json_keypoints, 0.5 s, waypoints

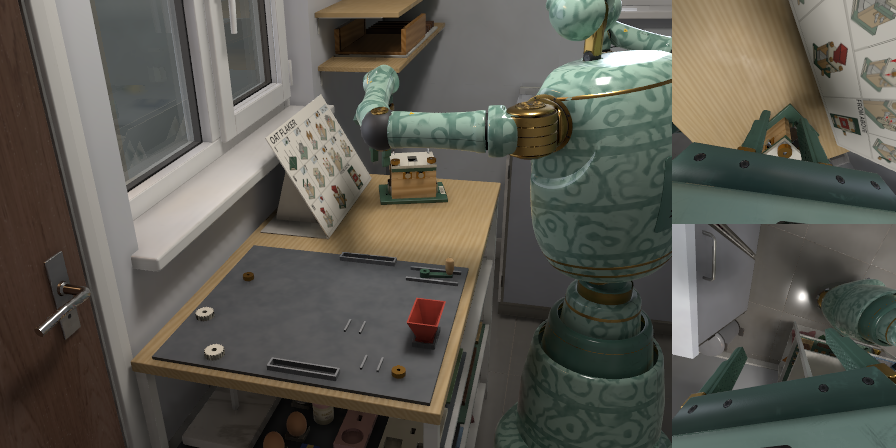R 324 -463 209, 1 0 -100, -86 50 0, 110. L 571 190 150, 3 2 -100, 99 -14 3, 38. Base. Camera -637 1408 772, 68 -59 -43, -67 -74 -5
{"right": {"points": [322.8, -463.9, 328.6, 379.7, -496.2, 208.7, 267.4, -430.6, 208.4]}, "left": {"points": [566.8, 187.8, 270.4, 599.5, 185.8, 151.3, 541.7, 194.0, 149.6]}, "base": [0.0, 0.0, 0.000]}

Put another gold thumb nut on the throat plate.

{"right": {"points": [322.6, -463.2, 329.3, 379.6, -495.7, 209.6, 267.1, -430.7, 208.9]}, "left": {"points": [548.9, 306.2, 252.1, 582.3, 326.9, 135.1, 530.7, 300.1, 130.1]}, "base": [0.2, -0.4, 0.000]}
